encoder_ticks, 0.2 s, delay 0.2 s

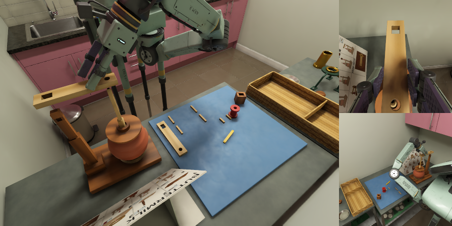R joints -16 112 53 92 52 79 12, 521 -400 386, -20 -68 -71, -96 27 1, 37. Torso joints 617. Base. Camera 910 -485 622, -52 44 -73, 67 74 -4
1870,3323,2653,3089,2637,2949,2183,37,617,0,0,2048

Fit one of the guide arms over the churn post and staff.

1876,3324,2664,3086,2644,2939,2184,28,617,0,0,2048
